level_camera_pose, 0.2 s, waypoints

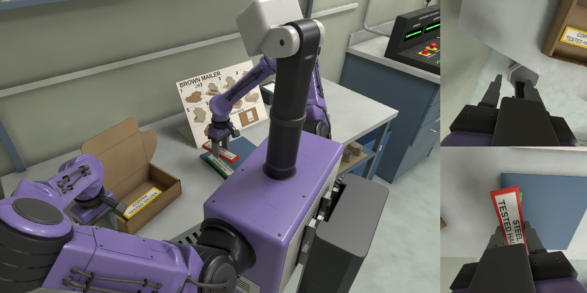R -2 771 974, 0 100 0, 66 0 75, 44. L -311 680 513, 0 100 -1, 57 0 82, 49. Base. Camera 856, 0 61 79, 100 1 0
R499693494500600500566500575044 L422670378500600499557500582049 B500500500

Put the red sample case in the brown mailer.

R488690485500600500543500590034
